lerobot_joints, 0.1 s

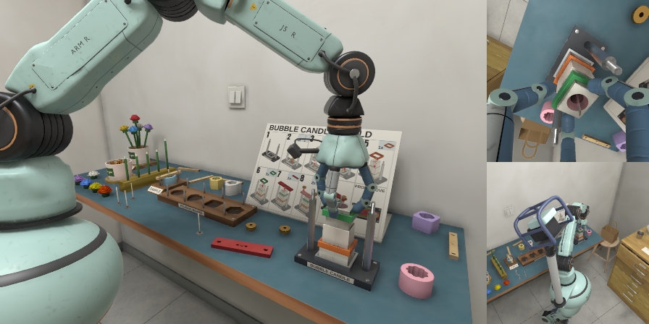R joints 84 43 81 11 55 -61, 48 -590 947, 1 -1 -100, 87 -49 2, 49, tips 0 -27 146, 30 18 145, -30 18 146. Torso joints 271. Base. Camera -466 -466 1174, 96 13 -26, 13 -99 -2
{"j1.pos": 84.3, "j2.pos": 42.9, "j3.pos": 80.6, "j4.pos": 10.7, "j5.pos": 55.4, "j6.pos": -60.8, "grip.pos": 34, "thumb_x.pos": 0.0, "thumb_y.pos": -26.5, "thumb_z.pos": 146.4, "index_x.pos": 30.0, "index_y.pos": 18.0, "index_z.pos": 145.5, "middle_x.pos": -30.4, "middle_y.pos": 18.0, "middle_z.pos": 146.4, "t1.pos": 271.4, "forward.pos": 0.0, "left.pos": 0.0, "turn_left.pos": 0.0}

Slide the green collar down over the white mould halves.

{"j1.pos": 83.9, "j2.pos": 44.9, "j3.pos": 80.2, "j4.pos": 9.9, "j5.pos": 54.9, "j6.pos": -60.2, "grip.pos": 34, "thumb_x.pos": 0.0, "thumb_y.pos": -26.3, "thumb_z.pos": 146.3, "index_x.pos": 30.0, "index_y.pos": 18.2, "index_z.pos": 147.1, "middle_x.pos": -30.5, "middle_y.pos": 18.4, "middle_z.pos": 147.8, "t1.pos": 270.9, "forward.pos": -0.1, "left.pos": -0.1, "turn_left.pos": 0.0}
